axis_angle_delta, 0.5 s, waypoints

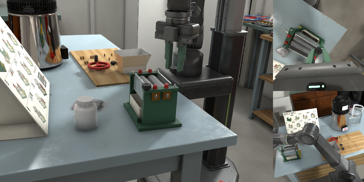R 410 501 1008, 0 0 -100, -54 84 0, 26. Base. Camera 823 1241 1256, -35 -86 -36, -93 37 3

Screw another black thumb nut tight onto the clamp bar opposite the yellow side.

position: 0.5 2.0 -2.1; rotation: 0.05 -0.07 1.00 5.0; gripper: 0.0
base: 0.0 0.0 0.0
